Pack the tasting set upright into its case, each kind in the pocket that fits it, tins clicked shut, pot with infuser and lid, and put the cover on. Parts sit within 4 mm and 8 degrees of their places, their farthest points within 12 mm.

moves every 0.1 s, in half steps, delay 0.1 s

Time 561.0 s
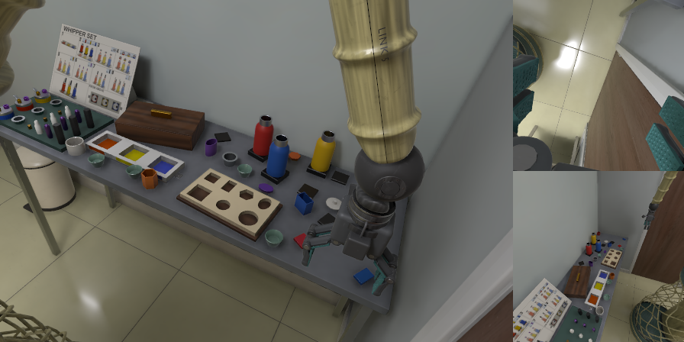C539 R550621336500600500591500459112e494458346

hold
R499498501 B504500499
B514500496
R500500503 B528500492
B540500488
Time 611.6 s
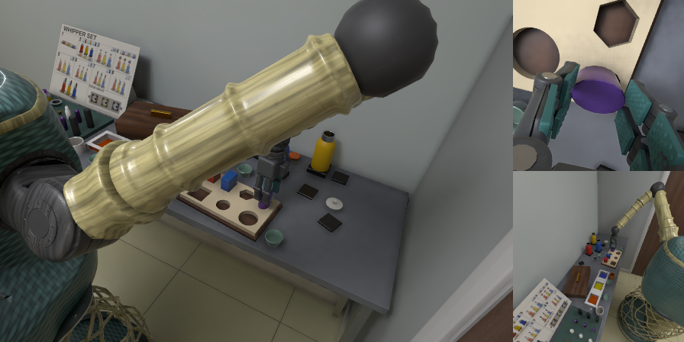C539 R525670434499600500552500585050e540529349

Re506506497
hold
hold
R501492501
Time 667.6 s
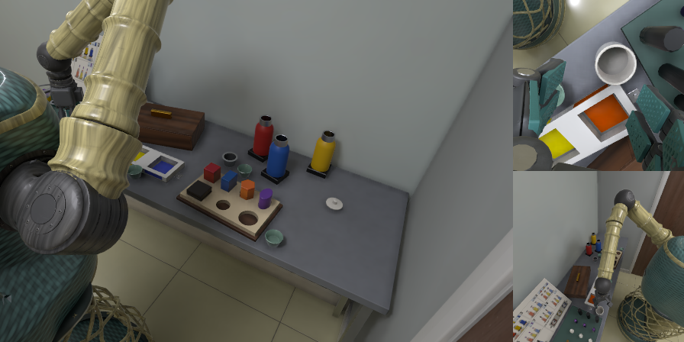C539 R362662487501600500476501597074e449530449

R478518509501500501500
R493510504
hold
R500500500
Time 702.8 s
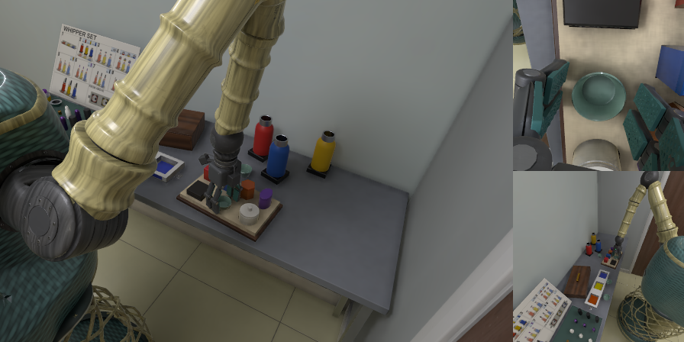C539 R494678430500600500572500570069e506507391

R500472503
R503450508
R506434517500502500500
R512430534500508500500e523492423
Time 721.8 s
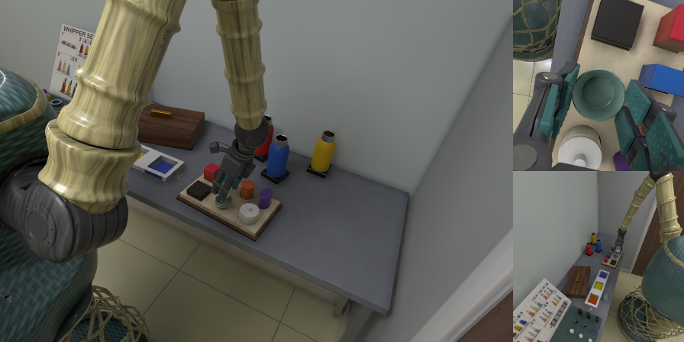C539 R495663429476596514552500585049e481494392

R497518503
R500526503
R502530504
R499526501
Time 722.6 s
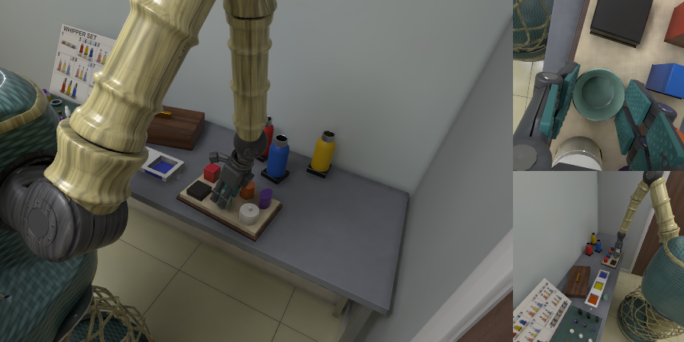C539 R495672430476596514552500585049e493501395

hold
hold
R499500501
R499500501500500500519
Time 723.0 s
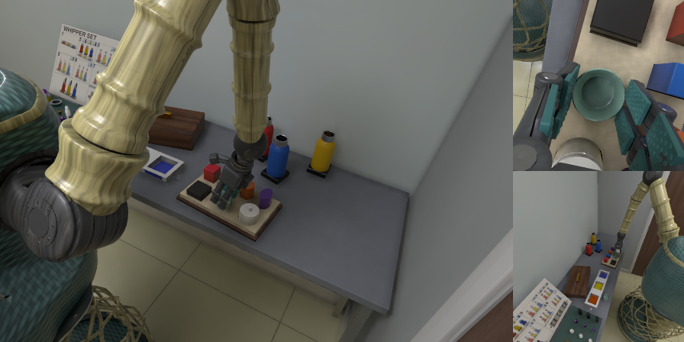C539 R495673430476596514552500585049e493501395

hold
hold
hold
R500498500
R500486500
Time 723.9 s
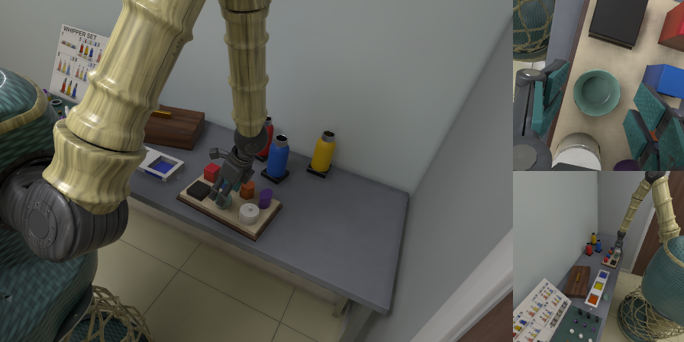C539 R494665430476596515552500585068e481494393

R459460558507514496500e445476492
R453482571510520495500
R450494577511526497500
R450498577513530498500
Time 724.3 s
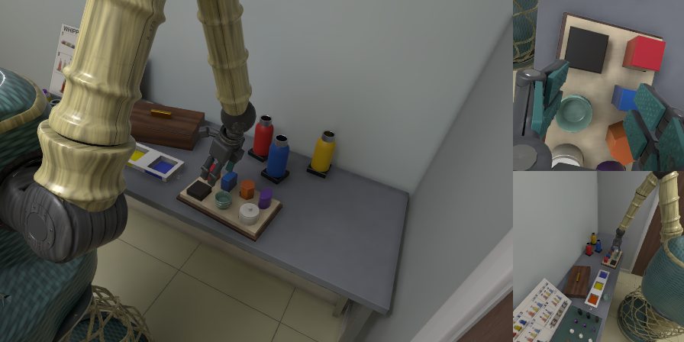C539 R485658444481596523562494578068e472491393

R449498578516530498500
R446500572516530498500
R444500565514530500500e643548464
R438500560516530501500e659570474
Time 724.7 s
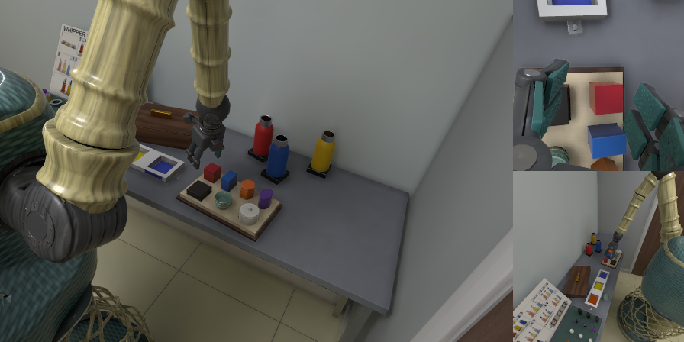C539 R474658460490593535578486561068e488496389

R431498556514530502500e639580498
R424498549510530504500e584566530
R418500541504530507500
R412502533499530510500
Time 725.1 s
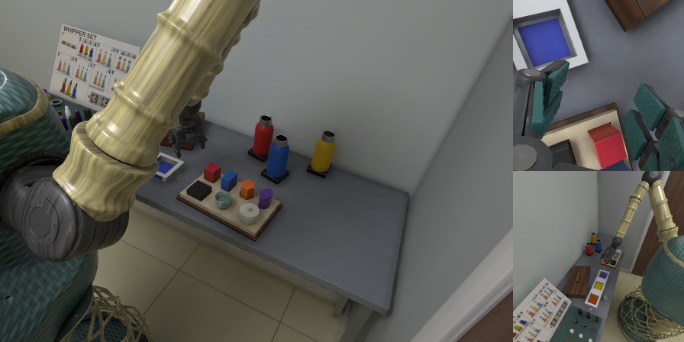C539 R458658471498591542590483540068e505508396

R412504524493530510500
R411506516490530510500
R410506511486528512500
R410504506483528512500
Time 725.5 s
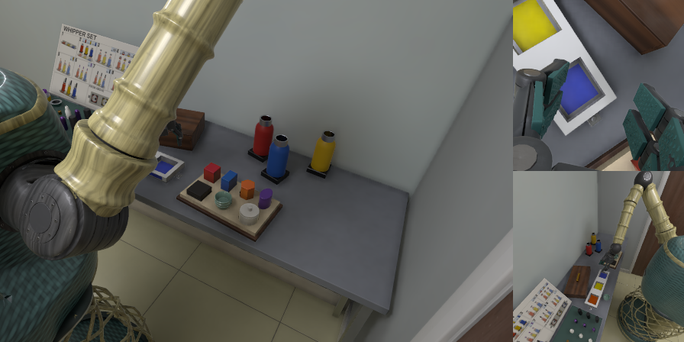C539 R438659475502593537598491519068e492509410

R408506502482530510500
R409506497480530509500e448512553
R409506497479528508500e462522552
R412506497479528508500e465526552
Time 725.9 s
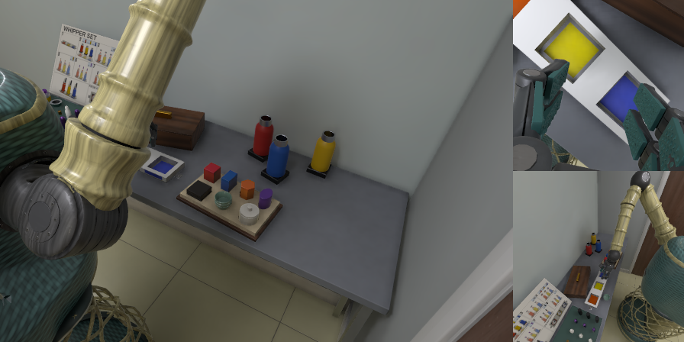C539 R418660475503597523600498496068e479511422

R412508494480528506500e466530553
R411508496480524506500
R412512497482518505500
R418516497485512505500e459534549
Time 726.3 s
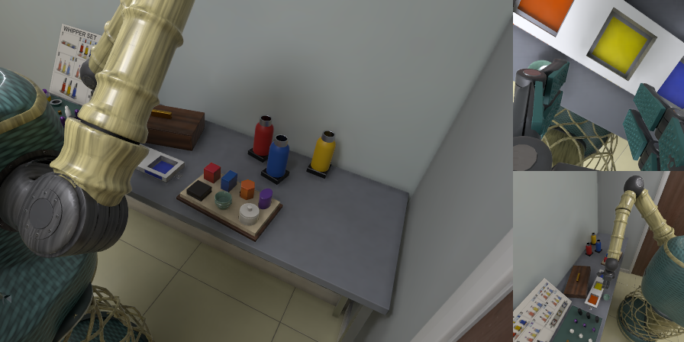C539 R398662474502600507597500476068e469517434

R426520497490506505500e465534544
R449522499
R473522499499500501500
R490512499
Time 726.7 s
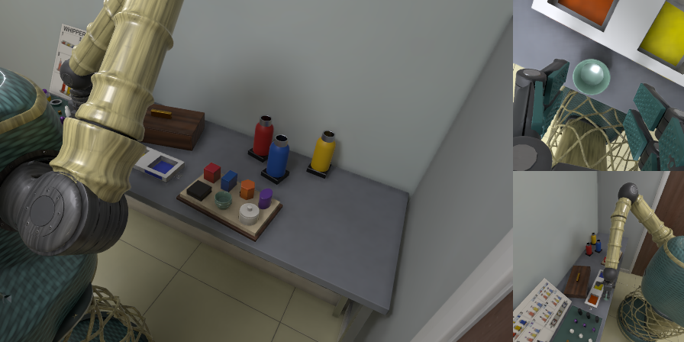C539 R384667474501600501596500472068e461523441

hold
R500500500
hold
hold
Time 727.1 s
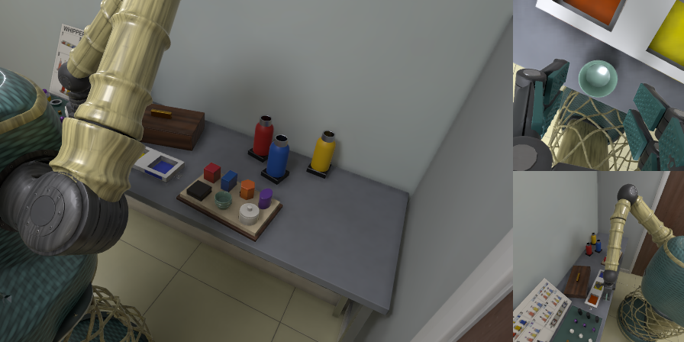C539 R384668474500600500596500472068e461523442

R501506499500502500500
R501512499500508500500
R500518500499516501500
R499524499499522501500
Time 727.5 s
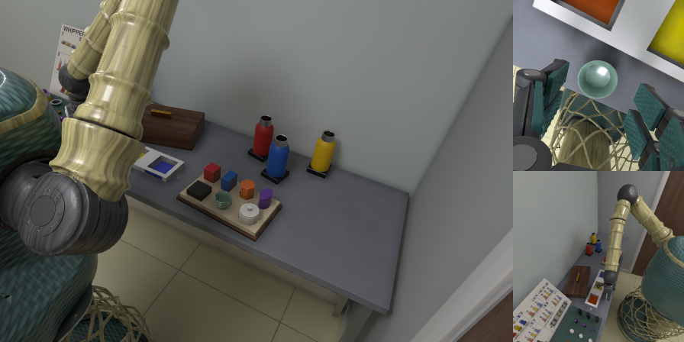C539 R384670473500600500595500468068e459523442

R499528499500526500500e472500507
R499526499500526500500
R500528500500518500500
R500530500500510500500
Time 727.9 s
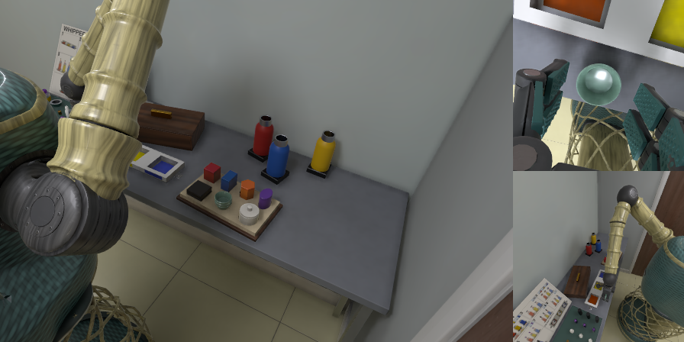C539 R384676473500600500587500451068e452524444

R500528500
R500522500
R500512500
hold
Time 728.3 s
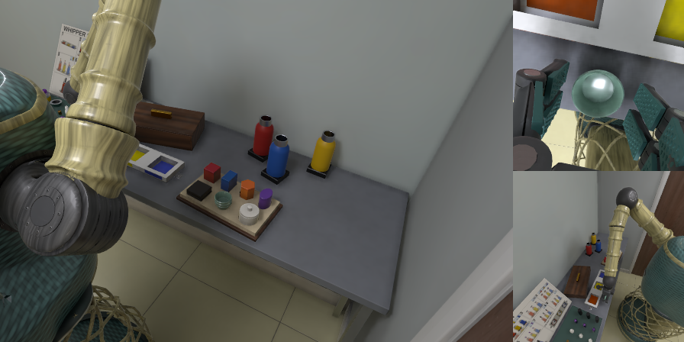C539 R384681473500600500586500448068e449525446

hold
R499498499500500500470
hold
R500500500
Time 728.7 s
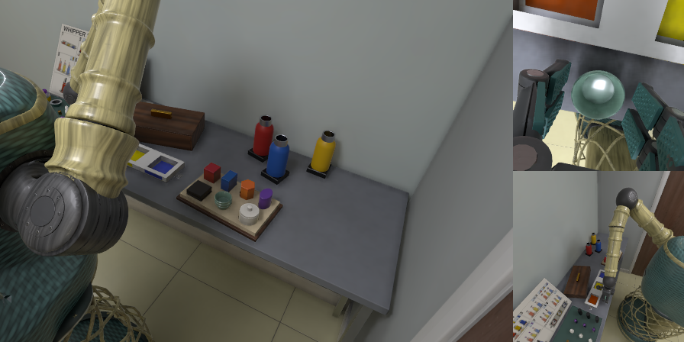C539 R384681473500600500586500448049e448525446

hold
R500500500
R501490499
R508478497e522490488
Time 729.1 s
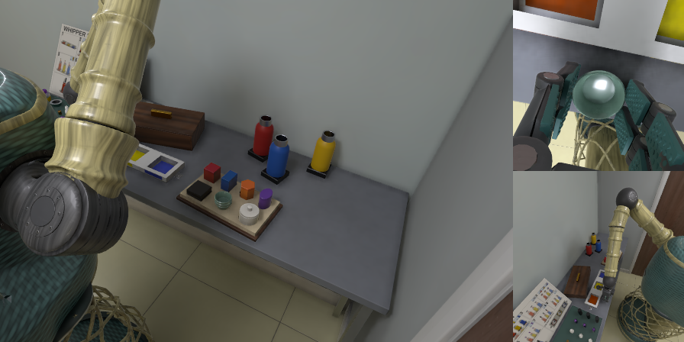C539 R384681473500600500586500448048e449525445

R528470488500498500500e542482479
R552466480500496500500e557474468
R571468474500486500500e575474461
R584472466500476500500e592482457
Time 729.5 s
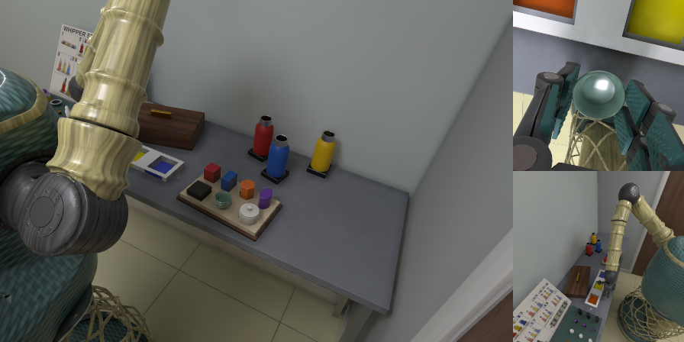C539 R394674469500600500588500453048e461520439

R582478468500470500500e593490459
R577484471500466497500e588498462
R573488472500464497500e584504463
R571488474500464497500e584504461
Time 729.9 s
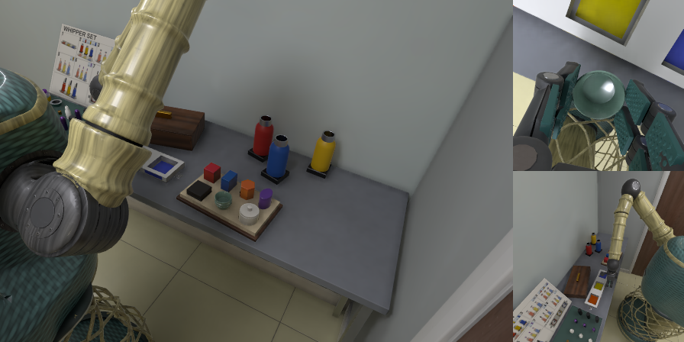C539 R411670462499600500597501477048e482519429

R573488472500464497500
R574490471499464499500
R573488472500464500500e585510445
R573488472500464497500e583512441
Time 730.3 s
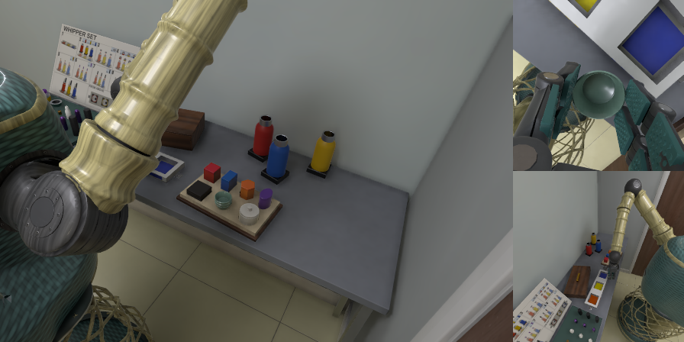C539 R428667456499600500600501505048e501520418

R573490472500464497500e579514437
R573490472500466497500e577514432
R573488472500464497500e574514427
R573488472500464497500e568516424
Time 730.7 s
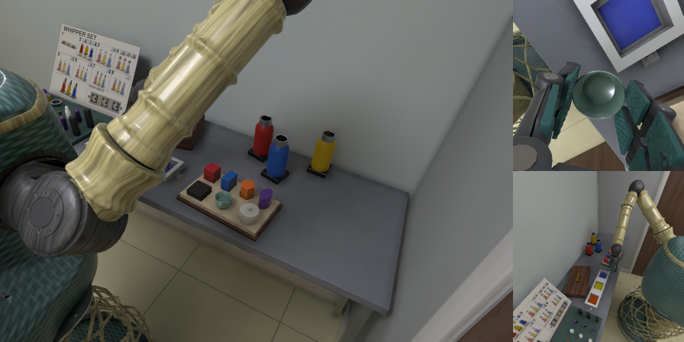C539 R444664450499600500595501533048e519524403

R573488472500466497500e567518420
R573488472501464499500e565520416
R573488472500464497500e559522413
R573488472500464497500e555526409
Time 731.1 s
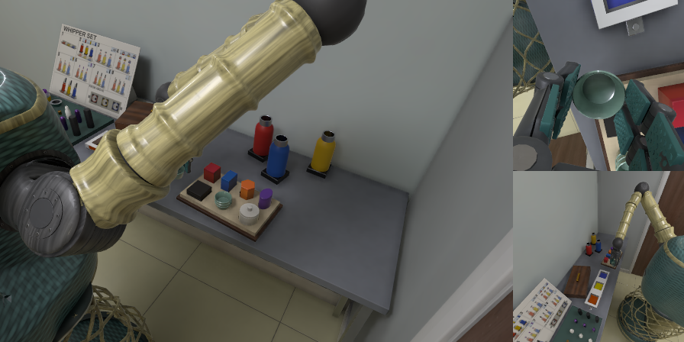C539 R460662444499600500582501557048e534529383

R573488472500464497500e551528408
R576488472500466497500e547530407
R580490471500466497500e544536401
R583490470500466497500e540542395
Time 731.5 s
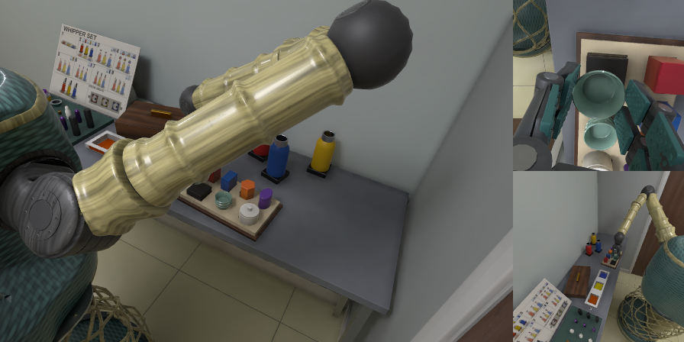C539 R477660437499600500563501577048e545537361

R581494469500474497500e532542401
R573498472500484497500e524538413
R552504480e515528443
R532508489e506516473
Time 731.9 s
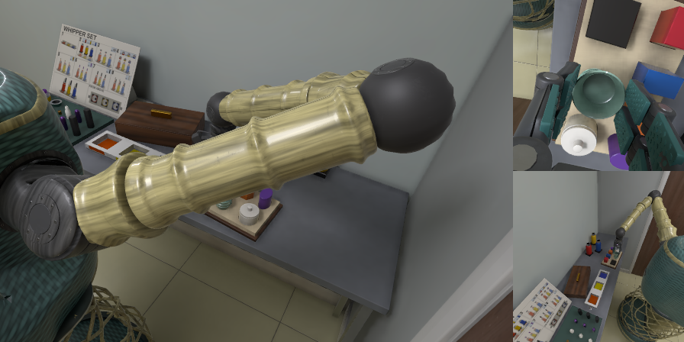C539 R492659431498600501551500586048e552546341

R514506497e503506491
R503500500499500499500e500502500
hold
hold
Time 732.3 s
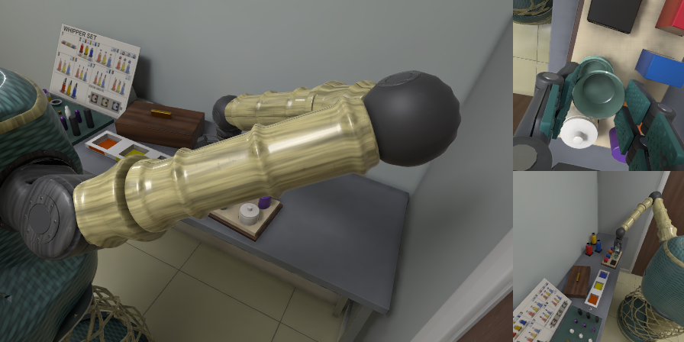C539 R494660430499600500551501586048e552547340

R499508499
R496518496
R496526496
R497530497
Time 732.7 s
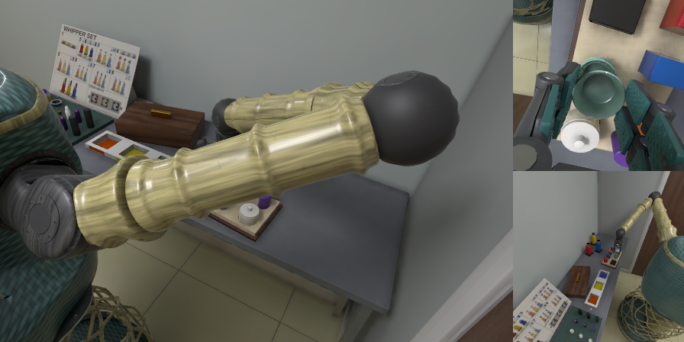C539 R493664430499600500552501586048e552548342

R499526499
R500520500
R499518499e505510510
R497514500e506510508
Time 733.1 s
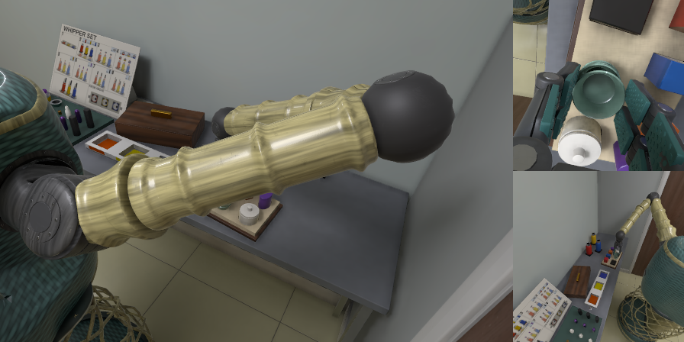C539 R493669429499600500552501586048e553549345

R499508501
hold
hold
R500500500500500500517
hold
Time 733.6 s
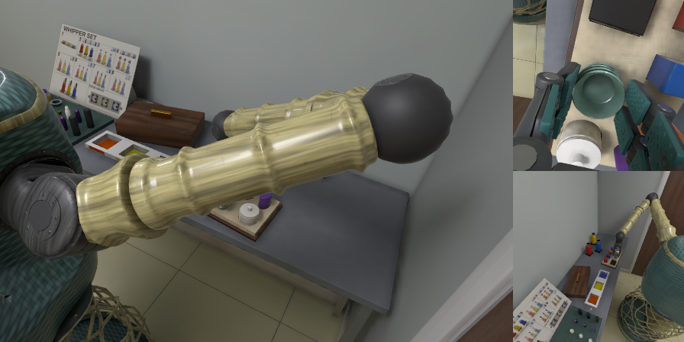C539 R493670429499600500552501586048e554550345

hold
hold
hold
hold
hold
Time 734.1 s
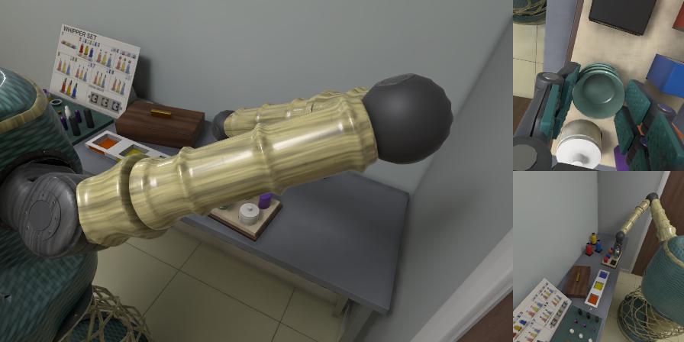C539 R493670429499600500552501586060e554550345

hold
R497498500
R496488504
R492476512
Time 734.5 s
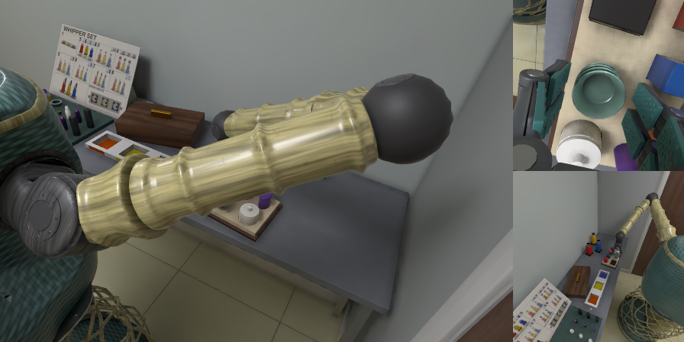C539 R493670429499600500552501586065e553549346

R480466528
R468460546501498499500e479464549
R457456566501496499500e471460572
R449456578500494500500e466460586
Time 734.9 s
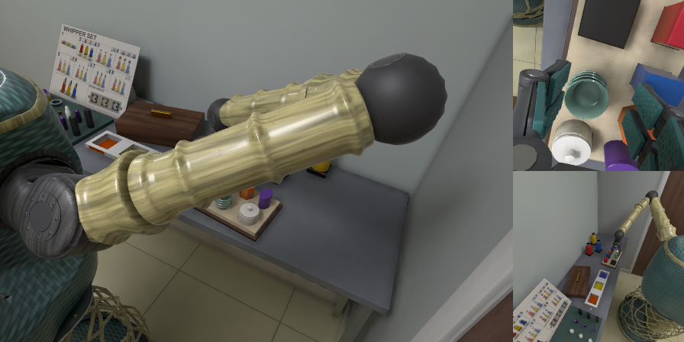C539 R488662437500600500551500586065e549542356

R445458582499490501500e465464590
R445462582500488500500e463470589
R445466582501490501500e463476586
R443468584501490501500e460480583
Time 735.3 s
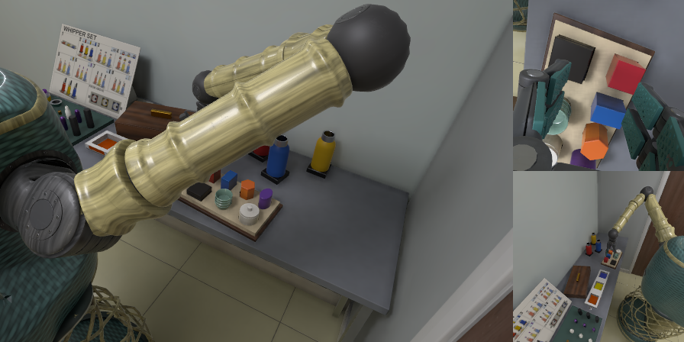C539 R476653455500600499545500590065e540534376

R443472584501488501500e460486583
R443476584501488501500e459492582
R443480587501490501500e457496583
R443484587501490499500e456500582
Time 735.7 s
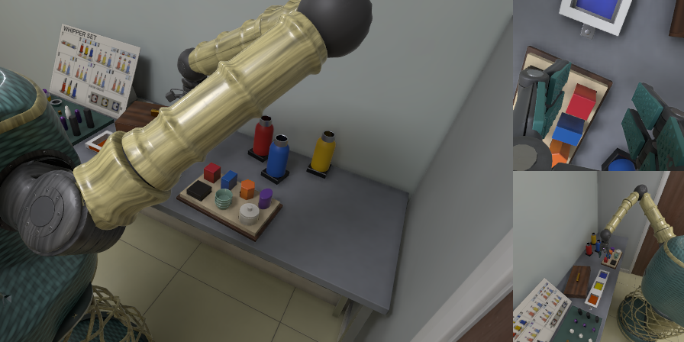C539 R463647474500600499537501593065e530532395

R443488587501490499500e454506581
R443490590501490501500
R443496590501490501500
R445500588503488500500e450518579
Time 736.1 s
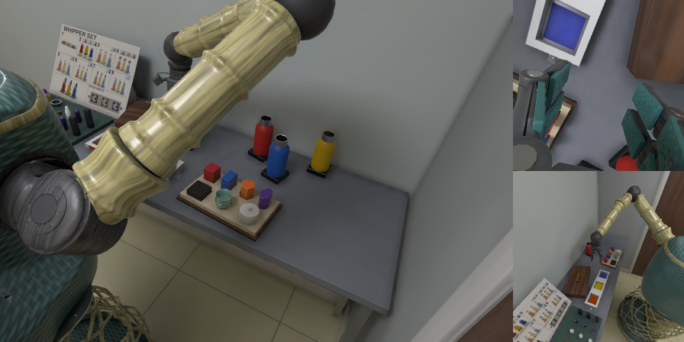C539 R451645494500600499529501596065e519533414

R442504588503488500500e452524578
R443508587500490500500e449528575
R443510587500490500500e446530572
R446512587503492500500e446532570
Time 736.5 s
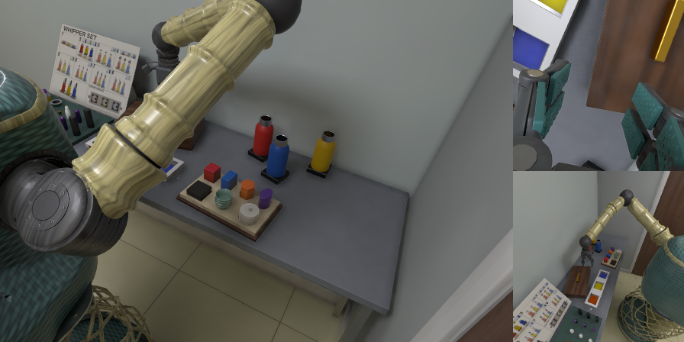C539 R438646513500600499521501598065e507539431

R452514578503494500500e448530561
R461516565e455528551
R475518545e470522535
R485518525e484516520
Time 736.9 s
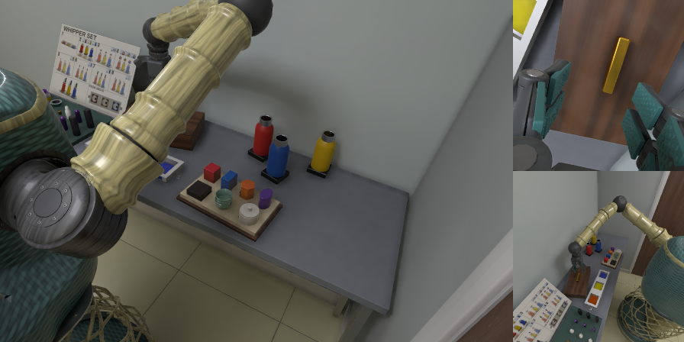C539 R427649529500600499517501599065e497546443

R496510510
hold
hold
hold
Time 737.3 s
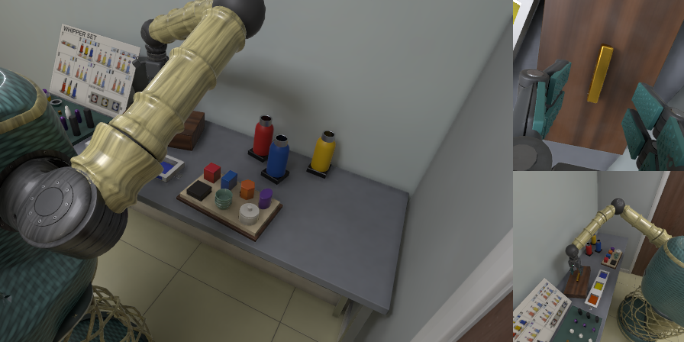C539 R426651531500600500517500599065e496547444

hold
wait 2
R500500497
hold
hold
